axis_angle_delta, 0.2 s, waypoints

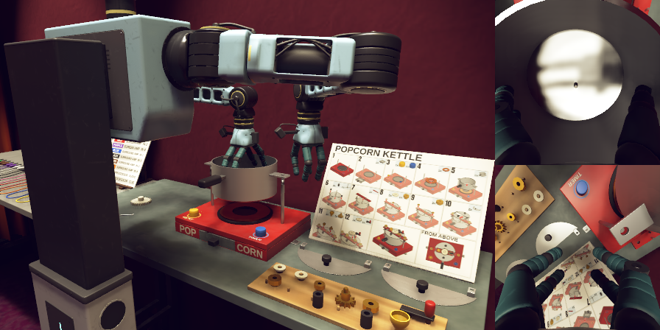R 393 -278 1039, 0 0 -100, 65 76 0, 41, tips 18 -28 131, 19 29 131, -19 27 131, -19 -28 131. L 406 -63 1010, 1 0 -100, 100 0 1, 112, tips 18 83 123, 19 -87 118, -19 -88 118, -19 83 121. Base. Camera -460 -686 1301, 79 56 -25, 57 -82 -1

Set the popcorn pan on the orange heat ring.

right position: 0.0 0.0 0.0; gripper: 4.0; thumb: 0.0 0.0 0.0; index: 0.0 0.0 0.0; middle: 0.0 -0.1 0.0; ring: 0.0 0.0 0.0
left position: 0.1 0.1 0.1; rotation: -0.79 -0.62 -0.02 0.6; thumb: 0.2 1.7 -1.9; index: 0.0 -3.1 -4.7; middle: 0.0 -3.1 -4.6; ring: 0.0 3.5 -5.0
base: 0.0 0.0 0.0
